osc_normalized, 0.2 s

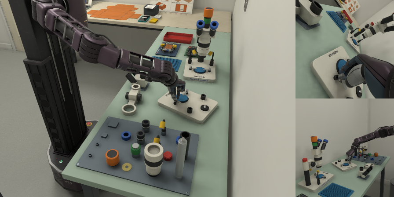R 613 -129 53, 19 -4 -98, 19 98 0, 3, tips 12 30 104, 21 46 106, 5 45 105, -8 36 47, -18 35 43. Base. Camera 732 -965 651, -23 78 -59, 96 28 0

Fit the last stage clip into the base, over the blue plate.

[-0.002, -0.007, -0.009, 0.000, 0.000, 0.000, 1.00, 0.000, 0.000, 0.000, 0.000, 0.000, 0.000, 0.000, 0.000, 0.000, 0.000, 0.000, 0.000, 0.000, 0.000, 0.000, 0.000, 0.000, 0.000]
